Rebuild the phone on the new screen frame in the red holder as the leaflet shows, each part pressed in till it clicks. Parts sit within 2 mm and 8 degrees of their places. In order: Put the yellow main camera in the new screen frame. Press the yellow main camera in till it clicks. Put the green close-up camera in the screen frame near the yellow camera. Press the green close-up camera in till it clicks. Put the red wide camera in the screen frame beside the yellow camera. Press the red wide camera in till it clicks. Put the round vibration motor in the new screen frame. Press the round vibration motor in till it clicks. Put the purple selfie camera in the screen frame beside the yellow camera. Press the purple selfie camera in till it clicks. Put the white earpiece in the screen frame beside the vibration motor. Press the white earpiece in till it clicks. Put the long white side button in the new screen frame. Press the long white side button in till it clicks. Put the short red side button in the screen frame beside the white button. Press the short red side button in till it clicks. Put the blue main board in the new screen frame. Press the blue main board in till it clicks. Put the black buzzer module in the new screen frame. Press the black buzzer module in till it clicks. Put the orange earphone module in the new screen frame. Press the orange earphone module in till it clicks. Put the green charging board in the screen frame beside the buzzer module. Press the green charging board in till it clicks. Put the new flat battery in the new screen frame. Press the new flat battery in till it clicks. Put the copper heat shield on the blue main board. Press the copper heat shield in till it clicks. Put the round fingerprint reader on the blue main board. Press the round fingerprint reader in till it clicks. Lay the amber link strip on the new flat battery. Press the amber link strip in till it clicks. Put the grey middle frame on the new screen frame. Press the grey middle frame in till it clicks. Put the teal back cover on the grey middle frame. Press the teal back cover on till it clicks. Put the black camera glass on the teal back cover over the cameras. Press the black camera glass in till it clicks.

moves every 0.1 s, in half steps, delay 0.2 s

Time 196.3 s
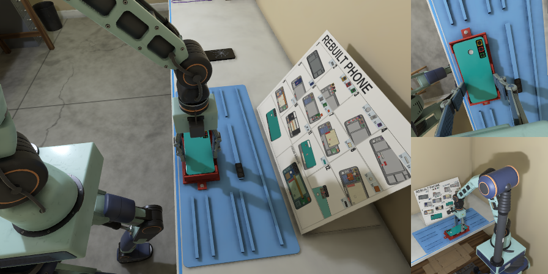C551 R490633344500600500599500512078e430502324

hold
R500496500
R500490500
R500490500498500500500
hold
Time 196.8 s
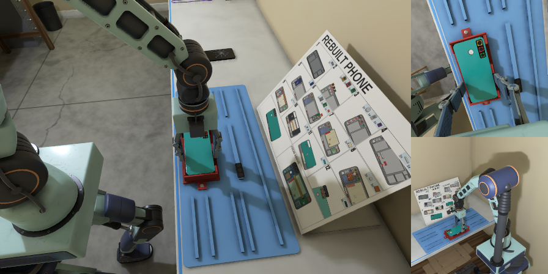C551 R490633344500600500599500512080e429501323

hold
R500500500
hold
R499500504500500500460
R498500512500500500460
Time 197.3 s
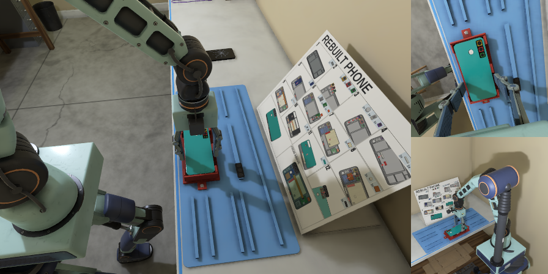C551 R490632344501600499599500512080e429501323

R498500520500500500460
R497500522500500500460
R498500520500500500460
R496500520500500500460
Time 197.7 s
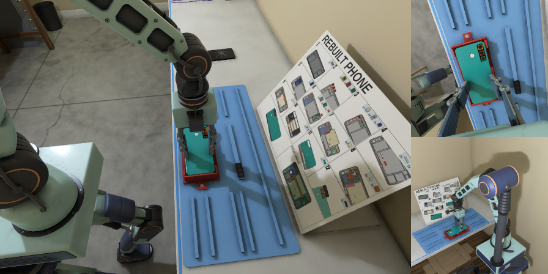C551 R490632347501600499599499512049e429502324

R497504516502500500472
R500514508
R502520502500500500500
R500520500
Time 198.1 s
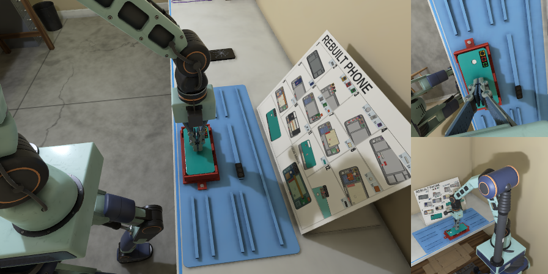C551 R489632351500600500599500512000e429502326

R500526500
R500532500
R500536500
R500540500
